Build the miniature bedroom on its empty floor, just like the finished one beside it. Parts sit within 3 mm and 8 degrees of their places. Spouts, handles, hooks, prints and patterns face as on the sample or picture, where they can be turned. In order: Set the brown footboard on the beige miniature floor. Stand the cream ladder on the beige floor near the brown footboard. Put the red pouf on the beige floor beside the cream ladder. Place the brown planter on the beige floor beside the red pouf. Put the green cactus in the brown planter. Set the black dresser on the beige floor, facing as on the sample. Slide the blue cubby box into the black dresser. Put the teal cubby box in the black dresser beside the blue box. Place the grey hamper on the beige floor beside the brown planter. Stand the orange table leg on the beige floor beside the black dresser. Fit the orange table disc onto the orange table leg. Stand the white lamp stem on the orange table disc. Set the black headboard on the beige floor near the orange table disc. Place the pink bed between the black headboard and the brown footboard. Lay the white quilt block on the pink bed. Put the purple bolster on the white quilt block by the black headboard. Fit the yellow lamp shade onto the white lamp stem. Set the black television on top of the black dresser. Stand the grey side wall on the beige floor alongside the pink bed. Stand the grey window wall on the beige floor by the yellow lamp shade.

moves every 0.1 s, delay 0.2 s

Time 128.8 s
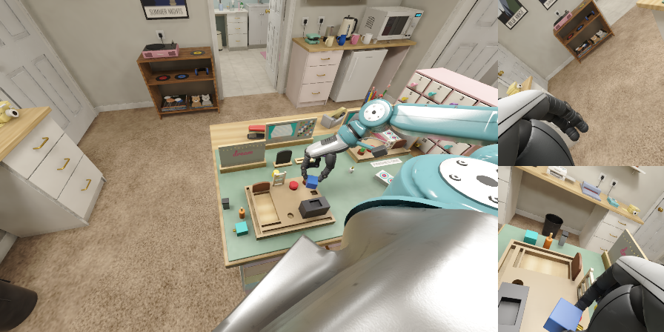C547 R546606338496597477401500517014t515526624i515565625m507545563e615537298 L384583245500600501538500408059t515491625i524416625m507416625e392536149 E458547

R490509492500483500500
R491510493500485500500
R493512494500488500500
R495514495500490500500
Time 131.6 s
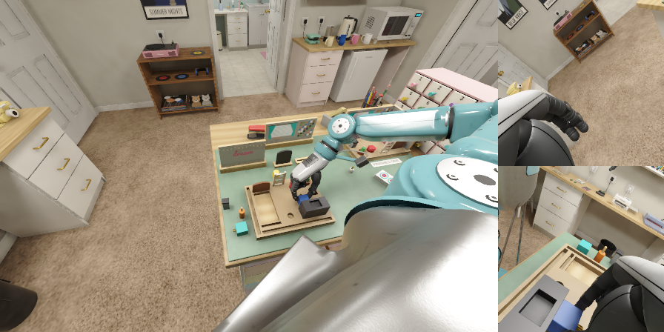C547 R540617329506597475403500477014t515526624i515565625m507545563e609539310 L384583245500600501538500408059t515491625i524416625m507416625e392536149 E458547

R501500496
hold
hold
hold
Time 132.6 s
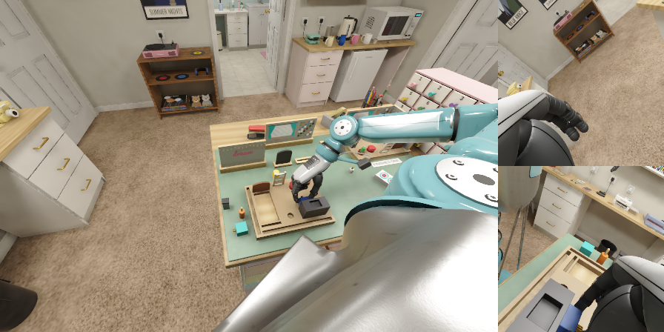C547 R540617327506597475403500477017t515524624i515567626m507545563e610539309 L384583245500600501538500408059t515491625i524416625m507416625e392536149 E458547

Rt500496500i500505500m500499504
Rt500497500i500505500m500499506
Rm499500507
Rm499500506
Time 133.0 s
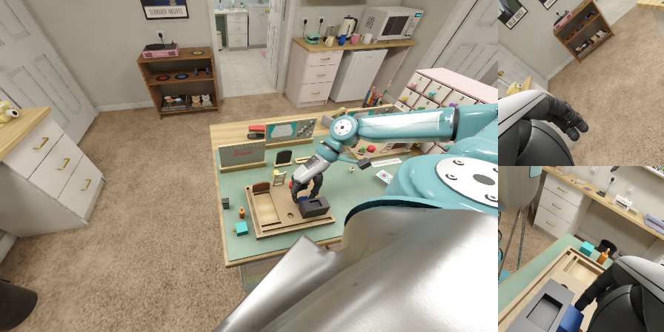C547 R540617327506597475403500477023t515520624i515572626m507544567e610539309 L384583245500600501538500408059t515491625i524416625m507416625e392536149 E458547

R499500502m500500506
R499500506m500500502
R498500509m500500502
R498500509m500500501
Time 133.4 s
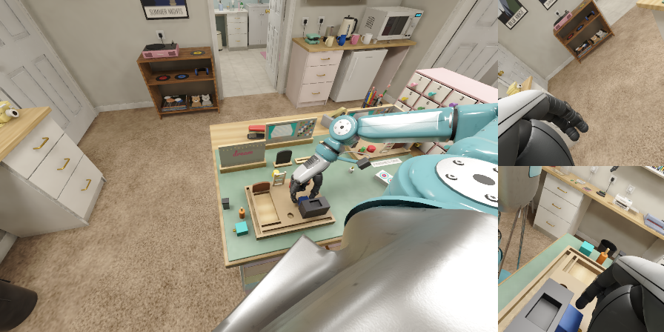C547 R540617328506597475403500477024t515520624i515574626m506544573e609539310 L384583245500600501538500408059t515491625i524416625m507416625e392536149 E458547

R498500507
Rm500500501
hold
hold
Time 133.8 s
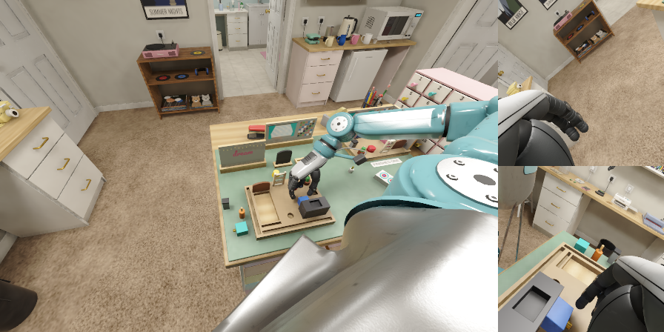C547 R539617331506597475403500477024t515520624i515574626m506544574e608539312 L384583245500600501538500408059t515491625i524416625m507416625e392536149 E458547

Rt500506500i500494500
Rt500511500i500488500
Rt500512500i500487500
Rt500511500
Rt500504500i501493500
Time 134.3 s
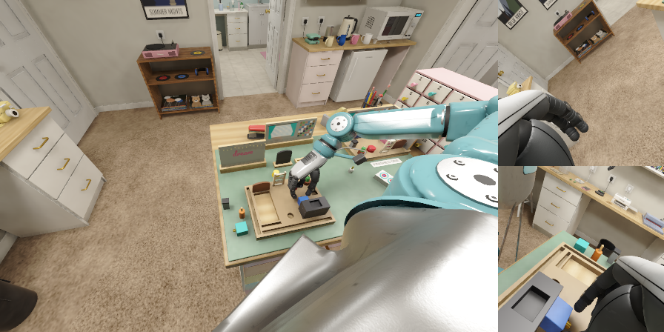C547 R539617331506597475403500477008t515530625i515562626m506544574e608539312 L384583245500600501538500408059t515491625i524416625m507416625e392536149 E458547

Rt500504500
Rt500502499i501496499
Rt500507498i501493497m500500499
R500500498t500502500i499500500m500500501
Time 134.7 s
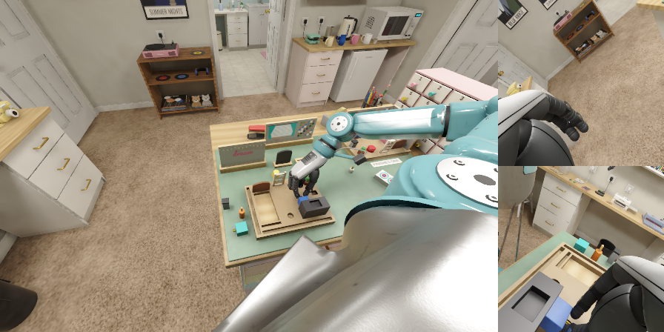C547 R539617331506597475403500477000t515535624i516556625m506544574e608539312 L384583245500600501538500408059t515491625i524416625m507416625e392536149 E458547

R501500495i499502501
R502500493m500500501
R502500493t500502499i500498499m500500499e503502495
R502501493t501506498i501495498m500500497e503504494
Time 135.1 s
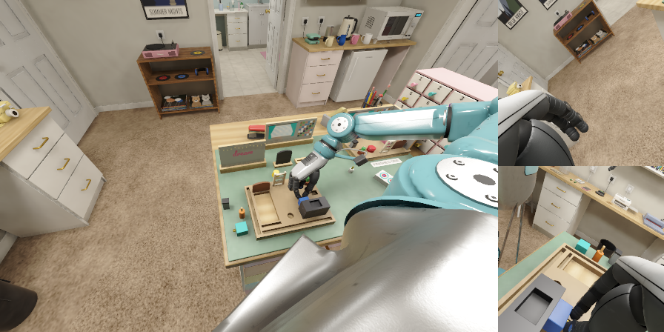C547 R540617329506597475403500477000t515537624i516557626m506544575e609539310 L384583245500600501538500408059t515491625i524416625m507416625e392536149 E458547

R502500493t500499500i500501500m500500499e503500495
R502500493m500500501e503498495
R501500493i499504501e502499496
R501501495i500502501
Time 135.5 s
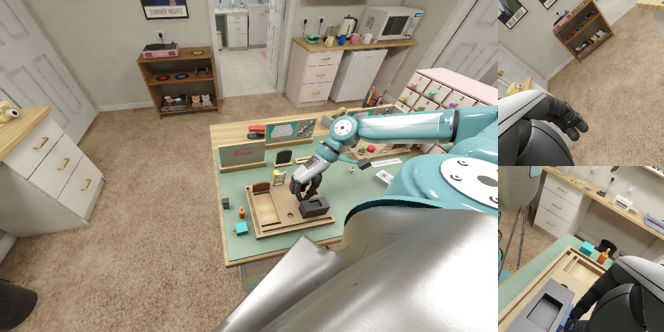C547 R540618327506597475403500477000t515538624i516556625m506544573e610540308 L384584245500600501538500408059t515491625i524416625m507416625e392536149 E458547

R500500498
hold
hold
Ri500500499
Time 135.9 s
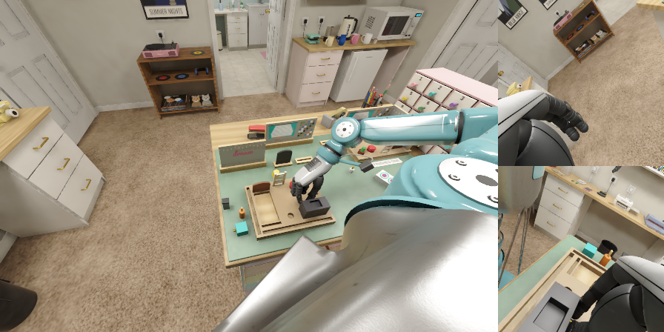C547 R541617325506597475403500477000t515536624i516558626m506544574e610539307 L384583245500600501538500408059t515491625i524416625m507416625e392536149 E458547

R500499501
R499496504
R499491506
R499485506
R499481505
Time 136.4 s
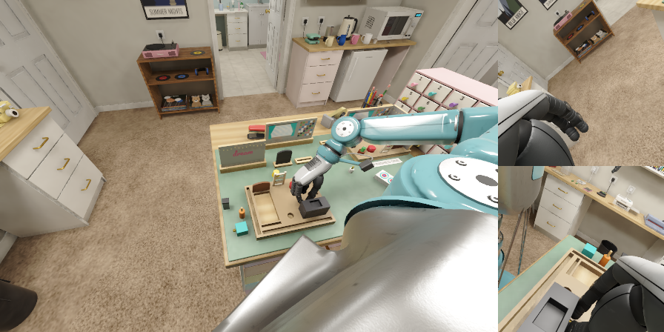C547 R540615326506597475403500477000t515536624i516557625m506544574e610539307 L384583245500600501538500408059t515491625i524416625m507416625e392536149 E458547

R499479503
R499483501
R500491500
hold
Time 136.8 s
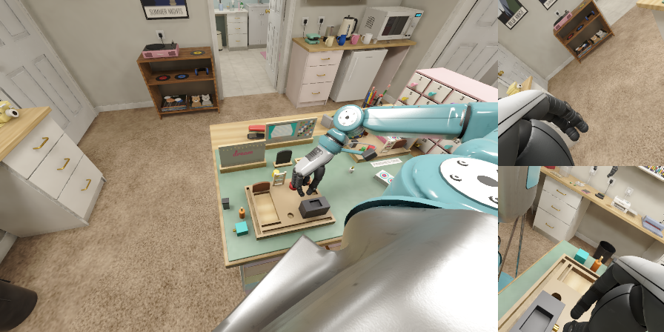C547 R540607328506597475403500477000t515536624i516557625m506544574e611538306 L384583245500600501538500408059t515491625i524416625m507416625e392536149 E458547

hold
hold
R496496499500497500500t500493500i499507500
R493492497500493500500t500488500i499513500
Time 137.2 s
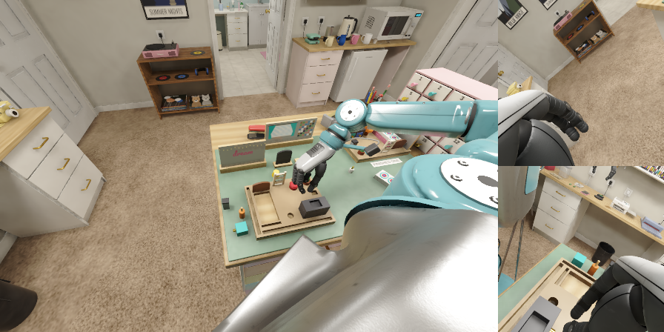C547 R540607328506597475403500477000t515536624i516557625m506544574e611538305 L384583245500600501538500408059t515491625i524416625m507416625e392536149 E458547

R489492496500490500500t500485500i499515500
R486494495500488500500
R483495493500486500500
R481496492500483500500
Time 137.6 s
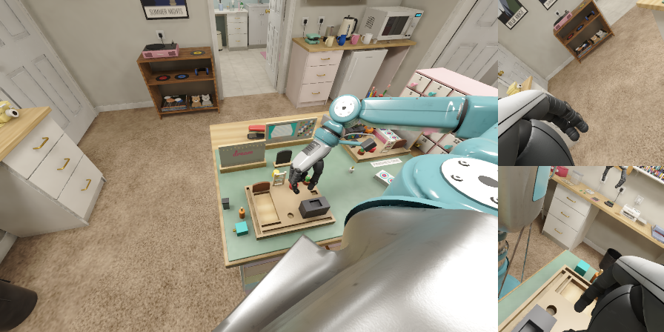C547 R536604326509597476407500464020t515522624i515572625m506544574e609539310 L384583245500600501538500408059t515491625i524416625m507416625e392536149 E458547

R480497491500482500500
R479498491500482500500
R479498491500482500500
R479499491500481500500
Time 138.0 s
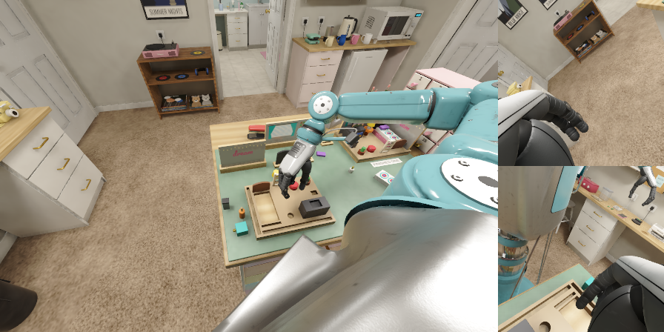C547 R528602323515597480419500441023t515520624i515573625m506544574e601539321 L384583245500600501538500408059t515491625i524416625m507416625e392536149 E458547

R479499490500481500500
R479500490500482500500
R479500491500482500500
R479500491500482500500e466499522
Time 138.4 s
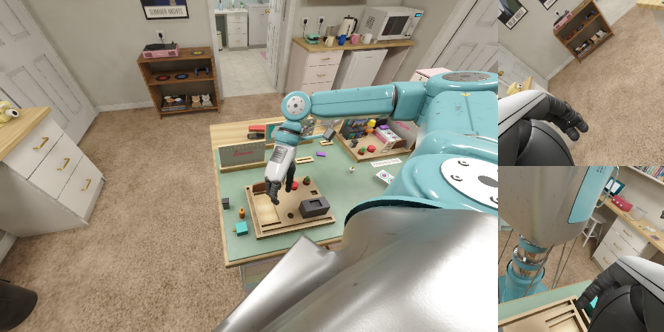C547 R519602319520597485438501421023t515520624i515573625m506544574e589541332 L384583245500600500538500408059t515491625i524416625m507416625e392536149 E458547

R479500491500481501500
R480501491500481501500
R480502490499482500500
R479502491500482500500
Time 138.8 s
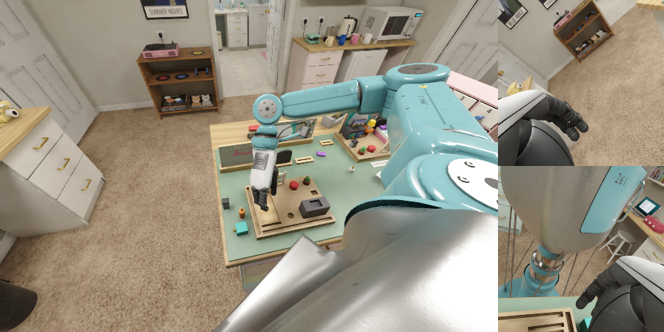C547 R510602315523597491463500407023t515520624i515573625m506544574e574541340 L384583245500600500538500408059t515491625i524416625m507416625e392536149 E458547

R479503491500481500500
R480505491500481500500
R480507490500482500500
R480509490500482501500
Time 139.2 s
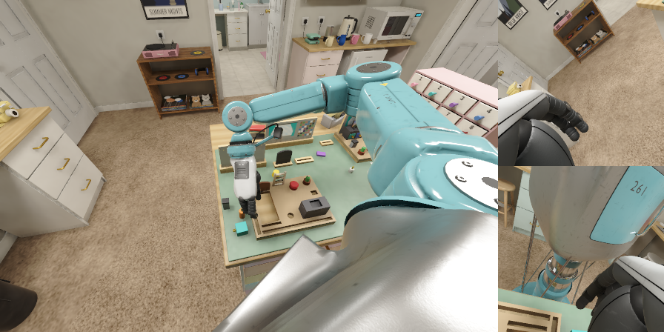C547 R502603311525597497490500401023t515520624i515573625m506544574e556542345 L384583245500600500538500408059t515491625i524416625m507416625e392536149 E458547

R481512491500483501500e461505501
R482515492500484500500e463506499
R486520494500487500500e470508498
R490523495500490501500
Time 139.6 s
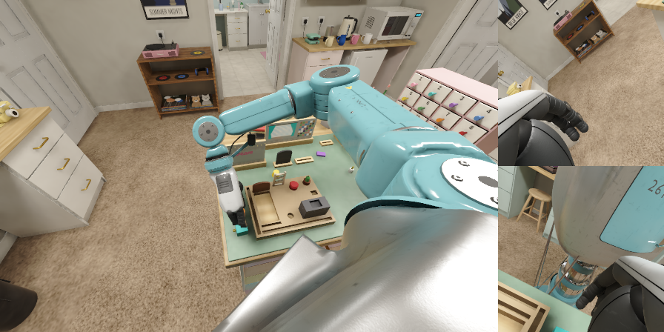C547 R493609307525597503515500401023t515520624i515573625m506544574e540545346 L384584245500600501538500408059t515491625i524416625m507416625e392536149 E458547

R494521497500494501500
R497516499
R499509500
hold
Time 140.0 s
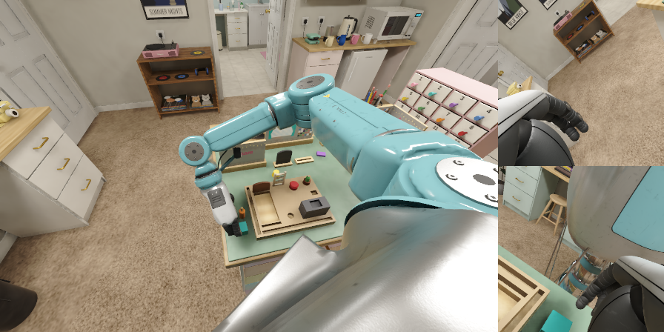C547 R490617306524597506525499403023t515520624i515573625m506544574e533549345 L384583245500600501538500408059t515491625i524416625m507416625e392536149 E458547

hold
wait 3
R500499501
hold
hold
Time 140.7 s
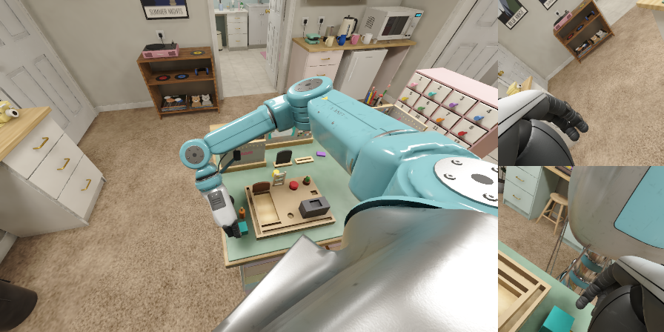C547 R490618306524597506525500403023t515520624i515573625m506544574e533550345 L384583245500600501538500408059t515491625i524416625m507416625e392536149 E458547

hold
R501504499
R501508498500499500500
R501510499
R500511500
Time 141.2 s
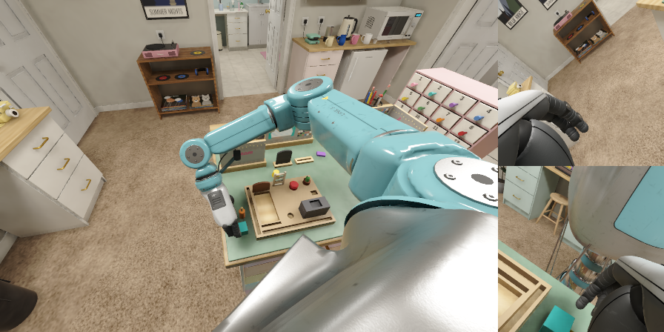C547 R490619306524597506525500403023t515520624i515573625m506544574e533551345 L384583245500600501538500408059t515491625i524416625m507416625e392536149 E458547

R500510500
R500507500
hold
hold
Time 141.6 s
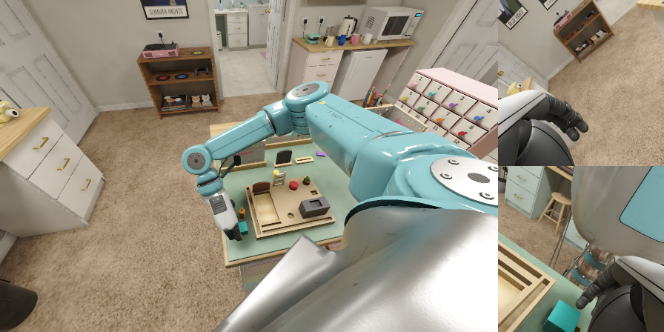C547 R490623306524597506526499403023t515520624i515573625m506544574e532553344 L384583245500600501538500408059t515491625i524416625m507416625e392536149 E458547

hold
Rt500505500i500496500
hold
Rt500505500
Rt500504500i500496500
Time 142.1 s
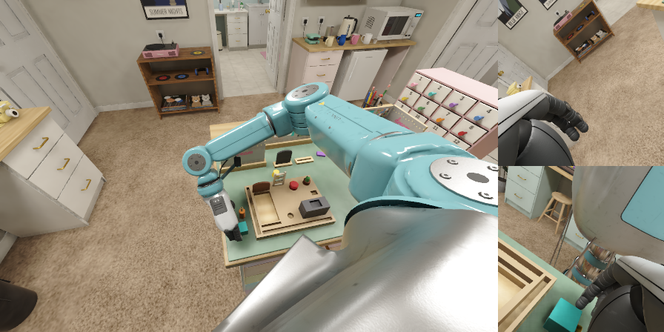C547 R490623306523597506526500403019t515523624i515571625m506544574e532553344 L384583245500600501538500408059t515491625i524416625m507416625e392536149 E458547

Rt500504500
Ri500497500
Rt500501500i500499500
Rt501506499i501494499m500500498
Rt501511497i501489497m500500497
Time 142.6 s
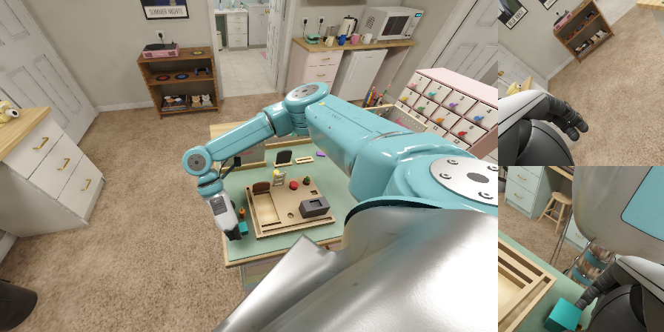C547 R490623306523597506526500403014t515527624i515568625m506544574e532553344 L384583245500600501538500408059t515491625i524416625m507416625e392536149 E458547

Rt501512497i501488497m500500497
R500497500t501513497i501487497m500500497
R500491500m500500497
R500483501m500500497
R501475502500502500500i502488497m500500497e506485503
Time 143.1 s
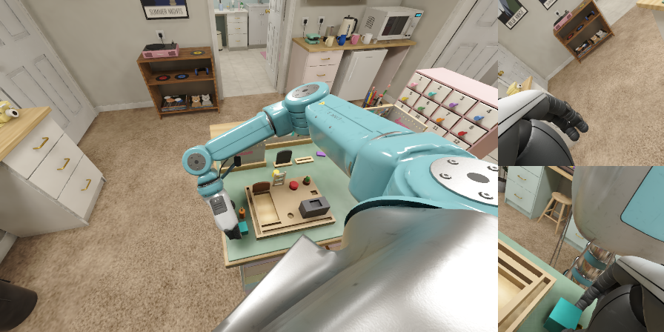C547 R491622306524597506526500403013t515528624i515567625m506544570e533552344 L384583245500600501538500408059t515491625i524416625m507416625e392536149 E458547

R504469507500505500500e513482504
R507466514500509500500m500500497e522481504
R511469521499513500500
R514477526499517500500m500500497
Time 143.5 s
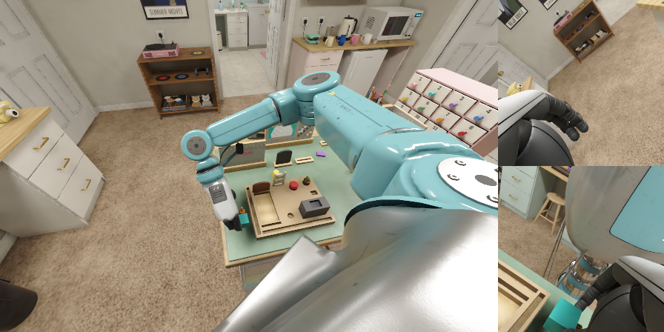C547 R493608310523597504516500401013t515528624i515567625m507544566e538545346 L384584245500600501538500408059t515491625i524416625m507416625e392536149 E458547

R516487528500519499500
R517494528500519499500
R517498526500519500500m500501498
R518499524500519500500
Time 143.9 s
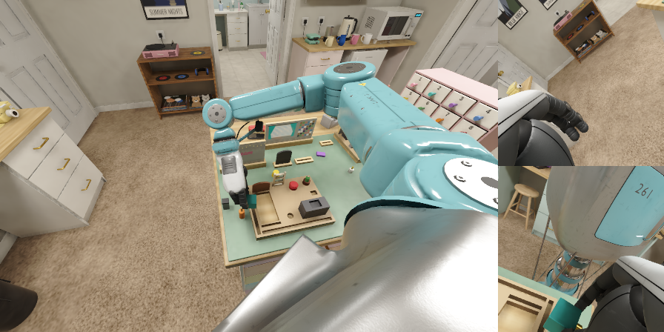C547 R499603322524597496489499401013t515528624i515567625m507544564e554542346 L384584245501600501538500408059t515491625i524416625m507416625e392536149 E458547

R519500522500519500500
R521500520500519500500
R522500518501519500500
R523500515501519500500
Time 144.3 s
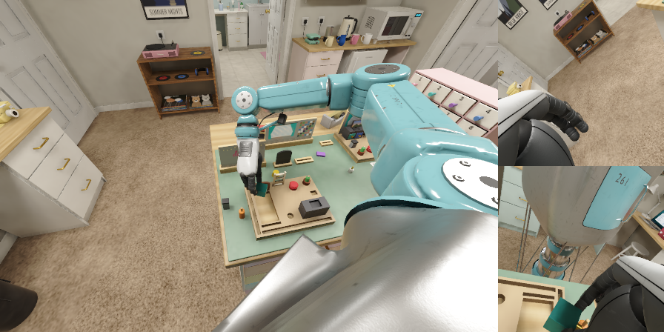C547 R508602331522597490461499408013t515528624i515567625m507545562e568542342 L384584245501600501538500408059t515491625i524416625m507416625e392536149 E458547

R524501512500519499500
R525501510500519499500
R526501508500519500500
R528501506500519500500
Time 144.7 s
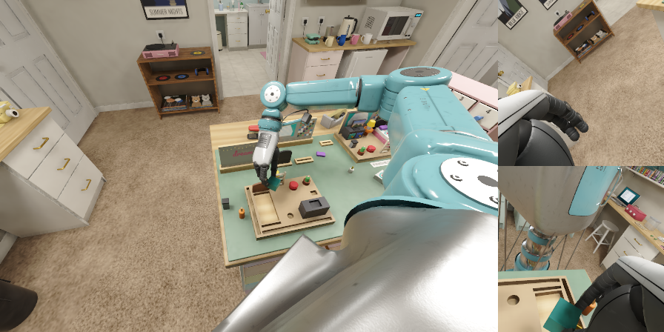C547 R517603335519597485439500421013t515528624i515567625m507545562e582541336 L384584245501600501538500408059t515491625i524416625m507416625e392536149 E458547

R529502504500519500500
R530504501500519500500
R531505499500519500500
R531506498500519500500e530499467
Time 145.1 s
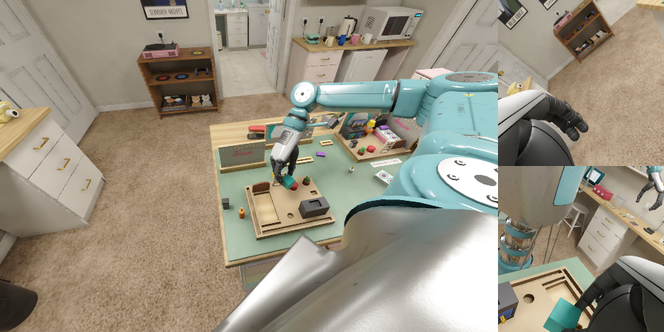C547 R529604337514597480419500441013t515528624i515567625m507545562e596540326 L384584245501600501538500408059t515491625i524416625m507416625e392536149 E458547

R531509497500518500500e527500467
R529511496500517500500e522500469
R525514496500515500500
R520519496500512500500
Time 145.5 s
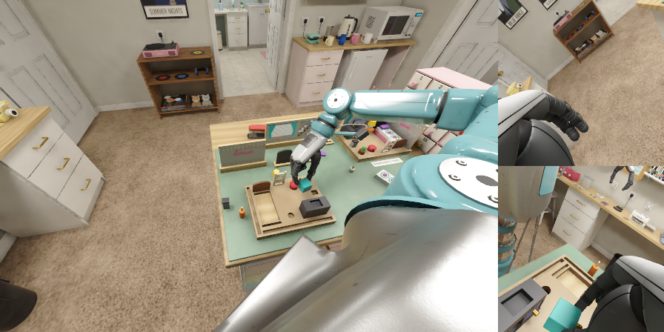C547 R542607336508597477406499465013t515528624i515567625m507545562e608539312 L384583245500600501538500408059t515491625i524416625m507416625e392536149 E458547

R513520498500508500500
R507517499
R503511500
R500505500
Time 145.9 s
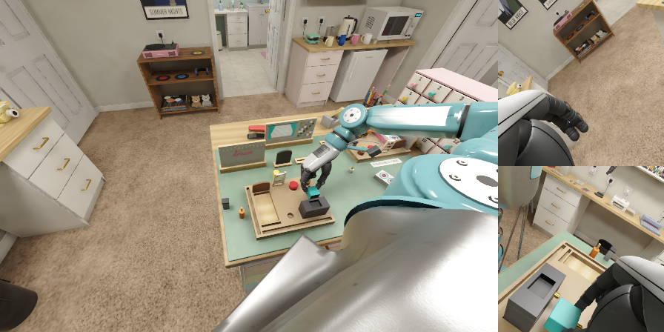C547 R548615334505597476403499477013t515528624i515567625m507545562e611539307 L384584245500600501538500408059t515491625i524416625m507416625e392536149 E458547

hold
R500500500
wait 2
R500501499499500500500
R500501499498500500500
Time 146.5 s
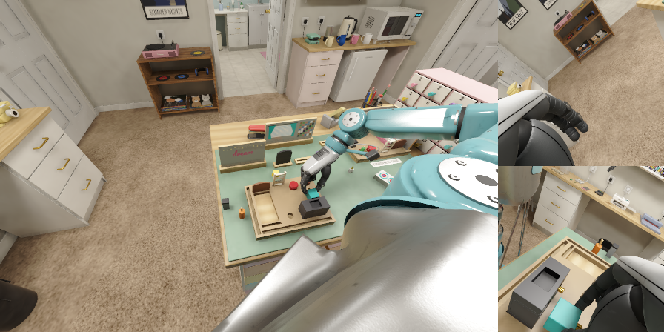C547 R548616335505597477403499477013t515528624i515567625m507545562e610539307 L384584245500600501538500408059t515491625i524416625m507416625e392536149 E458547

R501501499497501500500
R501501499
R501501497
R500500497
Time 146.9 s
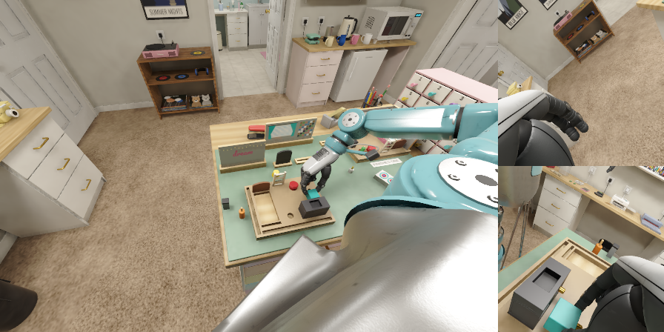C547 R548617334505596473402499478013t515528624i515567625m507545562e610539308 L384584245500600501538500408059t515491625i524416625m507416625e392536149 E458547

R500500497
R501500497
R501500497
R501500497
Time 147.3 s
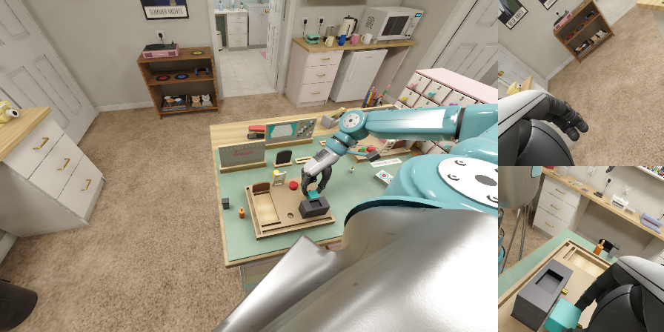C547 R548617333505596474402499478013t515528624i515567625m507545562e610539307 L384584245500600501538500408059t515491625i524416625m507416625e392536149 E458547

R501500497t500512497
hold
R500500499
hold
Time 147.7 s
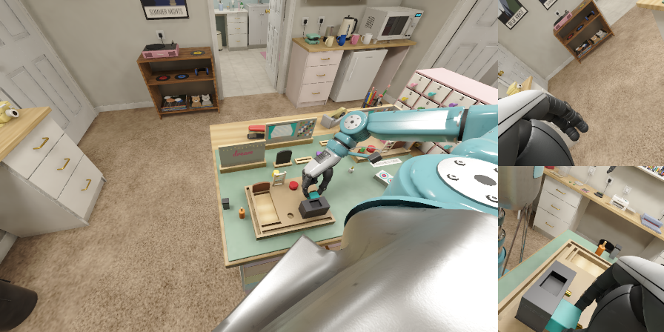C547 R549617332505596474402499478013t515528624i515567625m507545562e611539306 L384584245500600501538500408059t515491625i524416625m507416625e392536149 E458547

hold
R500500497
R501500495
R502500495
R501500496
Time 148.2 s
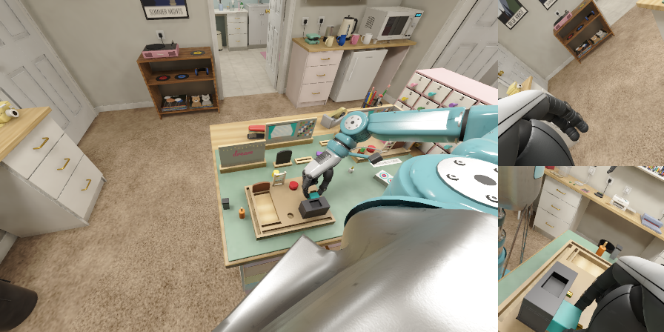C547 R549617331505596473402499478013t515528624i515567625m507545562e611538305 L384584245500600501538500408059t515491625i524416625m507416625e392536149 E458547

hold
hold
hold
Rt500506499i501494499
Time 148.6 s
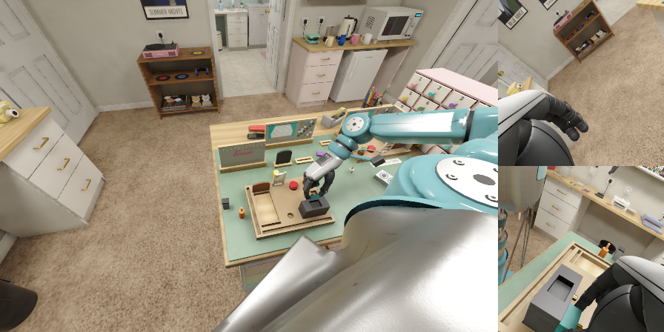C547 R549617329505596474402499478013t515528624i515567625m507545562e612538305 L384584245500600501538500408059t515491625i524416625m507416625e392536149 E458547

Rt500499500i500499500
Ri500501500
Rt500499500i500502500
Rt500499500i500502500
Rt500497500i500503500
Rt500494500i500504500m500499504
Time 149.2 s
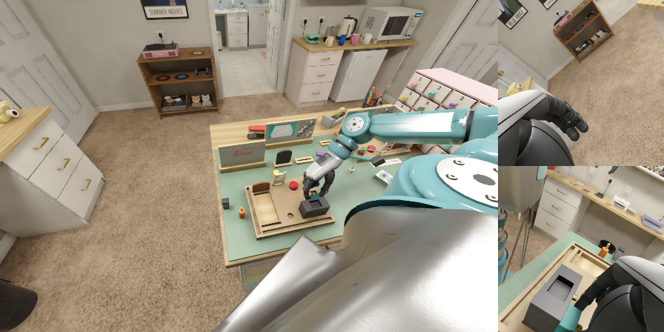C547 R549617329505596473402499478016t514526624i515570626m507545562e612538305 L384584245500600501538500408059t515491625i524416625m507416625e392536149 E458547

Rt501495500i500503500m500499506
Rm500501507
Rm500500506
R500500502m500500506
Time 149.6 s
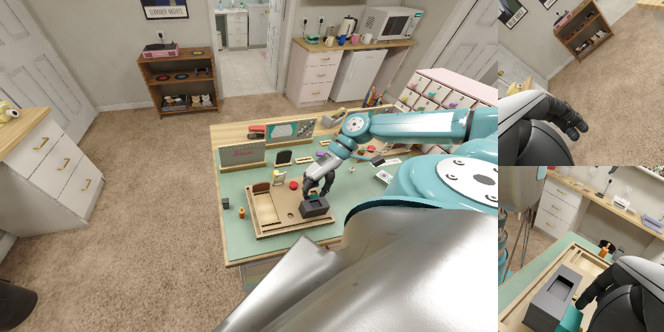C547 R549617329505596474402499478023t515521624i515573626m507544568e612538305 L384584245500600501538500408059t515491625i524416625m507416625e392536149 E458547

R499500506
R498500508
R498500509
R498499507
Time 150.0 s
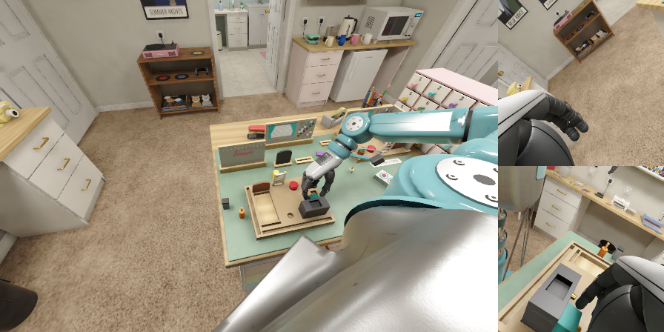C547 R549617331505596474402499478023t515520624i515573626m507544573e611538306 L384584245500600501538500408059t515491625i524416625m507416625e392536149 E458547

hold
R500500501
hold
hold
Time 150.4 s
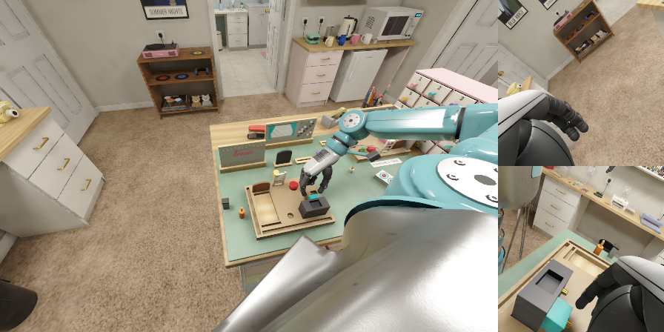C547 R548617333505596474402499478023t515520624i515573626m507544574e610539308 L384584245500600501538500408059t515491625i524416625m507416625e392536149 E458547

Rt500506500i500494500
Rt500512500i500488500
Rt500512500i500487500
Rt500511500
Rt500504499i501495499
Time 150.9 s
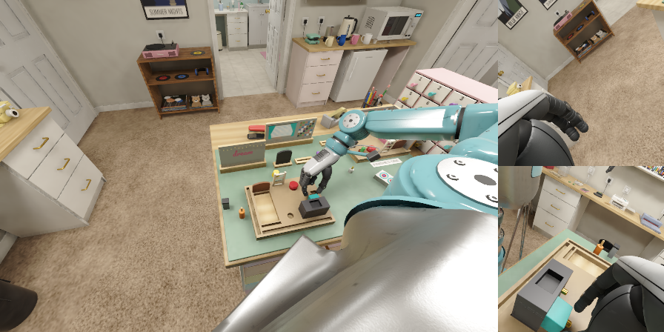C547 R548617333505596474402499478007t515531625i515562626m507544574e610539308 L384584245500600501538500408059t515491625i524416625m507416625e392536149 E458547

Rt500501500i501497500
Rt500500499i500498500
Rt500505499i500494499m500500499
Rt500501500i500499500m500500501
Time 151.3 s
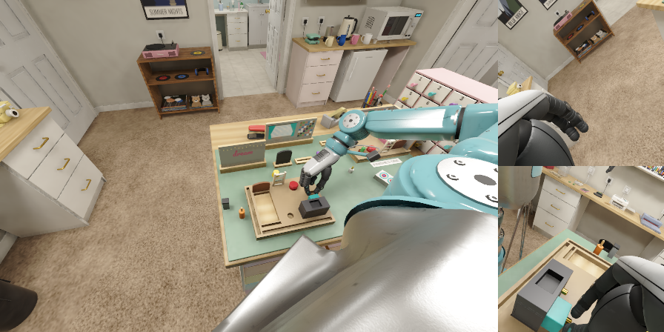C547 R548617333505596474402499478002t515534624i516558626m507544574e610539308 L384584245500600501538500408059t515491625i524416625m507416625e392536149 E458547

Rt500501500i500498499
R500500498t500505499i501494498m500500499
R501500495t500499500i500499500m499500500
R502500494t500503499i500497499m500500499
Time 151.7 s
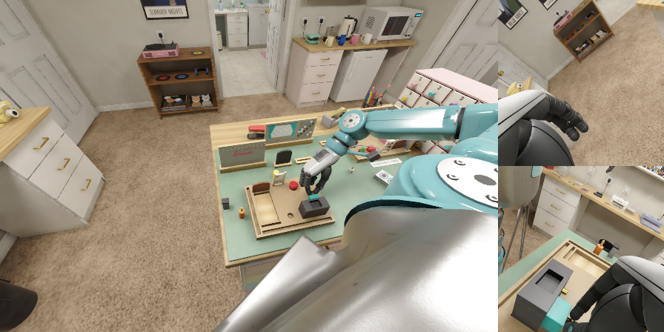C547 R548617333505596474402499478000t515537624i516555624m507544574e610539307 L384584245500600501538500408059t515491625i524416625m507416625e392536149 E458547

R502500493t500498501i499505501m500500501
R502500493
R502500493
R502500493
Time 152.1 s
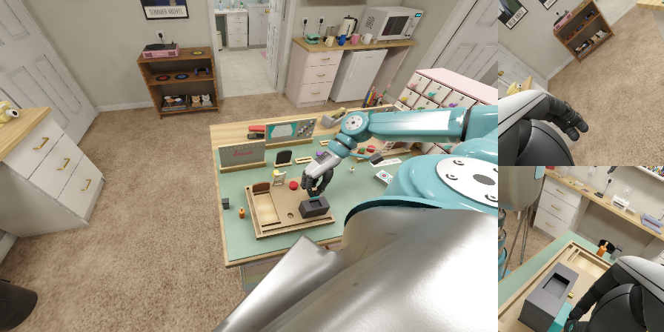C547 R549617330505596474402499478000t515537624i516556625m506544574e611538305 L384584245500600501538500408059t515491625i524416625m507416625e392536149 E458547

R501500493
R501500495
hold
hold
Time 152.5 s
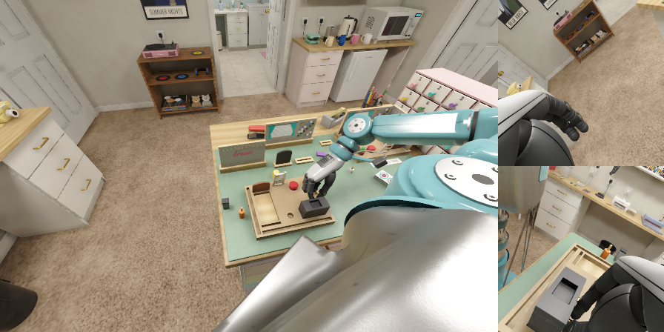C547 R550617327505596474402499478000t515536624i516557625m506544574e612538303 L384584245500600501538500408059t515491625i524416625m507416625e392536149 E458547

hold
R499497503
R498494506
R498488507
R499483505
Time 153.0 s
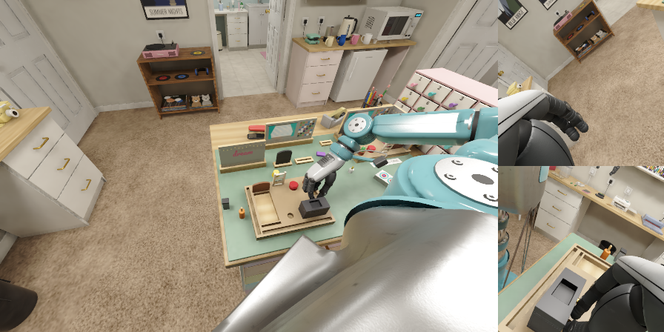C547 R549615329505596474402499478000t515536624i516557625m506544574e612537304 L384584245500600501538500408059t515491625i524416625m507416625e392536149 E458547

R500479503
R500480502
R500487501e501502497
Re501503498
